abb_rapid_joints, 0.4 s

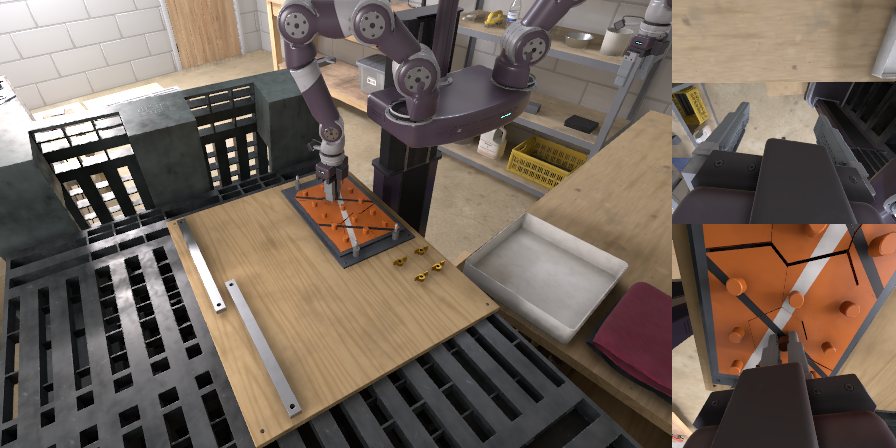R joints 122 43 35 124 -1 -22 -144, -42 -371 943, 0 0 -100, 39 -92 0, 15. L joints 65 28 -12 121 0 43 -66, 219 507 1207, 0 0 -100, 0 -100 0, 94. Torso joints 894. Base. Camera 822 -843 1672, -66 37 -65, 50 87 -1
T_ROB_R: MoveAbsJ [122.0,43.4,34.6,123.6,-1.5,-21.9,-143.8], vmax, fine, tool0;
T_ROB_R: g_MoveTo 14.7;
T_ROB_L: MoveAbsJ [65.3,27.9,-12.2,121.3,0.4,43.1,-65.6], vmax, fine, tool0;
T_ROB_L: g_MoveTo 94.0;
Set_torso [894.5];
Set_base [0.0,0.0,0.0];

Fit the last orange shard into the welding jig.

T_ROB_R: MoveAbsJ [121.8,43.6,34.7,123.4,-1.2,-22.2,-143.9], vmax, fine, tool0;
T_ROB_R: g_MoveTo 29.7;
Set_base [-0.1,0.1,0.0];
